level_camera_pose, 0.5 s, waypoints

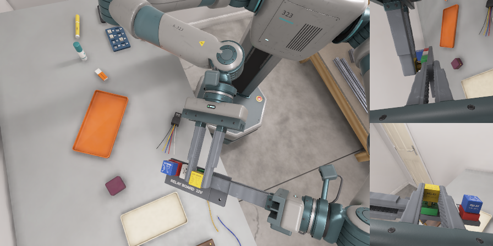R 74 462 30, -22 27 -94, -81 48 33, 27. L 121 485 24, -81 49 33, 55 83 11, 10. Camera 1701, 9 95 31, 100 -10 0
R518616258478527406419548533027 L530621256419549533555583511010

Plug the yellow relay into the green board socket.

R520618258478529407420549534000 L530620256418546533552584513000
